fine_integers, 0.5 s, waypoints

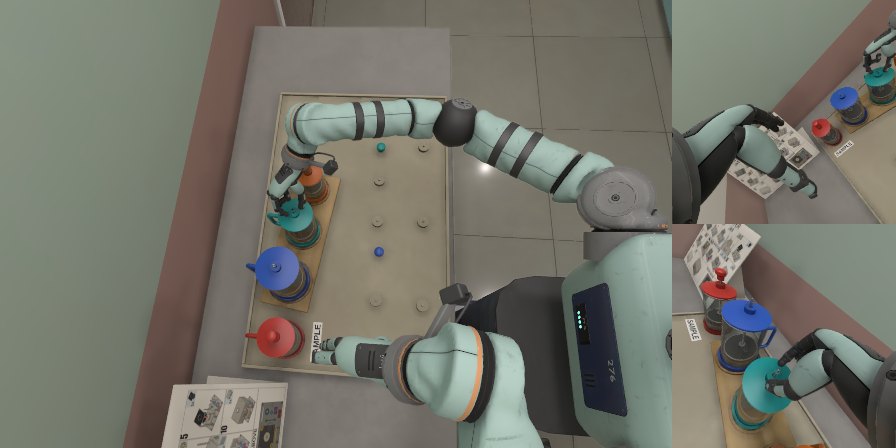R 630 -256 1059, -17 31 -94, 87 49 1, 14, tips 13 21 104, 13 57 106, 6 38 55. L 467 33 1310, 0 0 -100, -100 0 0, 81, tips 13 10 103, 18 -89 104, 3 -90 105. Base. Camera 462 37 1854, 8 -31 -95, -100 -7 -7
63049,-25637,105921,-14226,-24401,-2637,1398,1291,2092,10423,1317,5727,10560,563,3772,5511,46658,3314,131049,22217,-22202,-43,8060,1271,1031,10332,1784,-8903,10426,340,-8953,10525,0,0,0

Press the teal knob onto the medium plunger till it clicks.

59367,-30406,108934,-14254,-24427,-2619,1758,1298,1832,10418,1317,6068,10562,563,3659,6175,46674,3322,131037,22219,-22212,-29,8060,1271,1031,10332,1783,-8904,10426,340,-8953,10525,-18,-16,-1
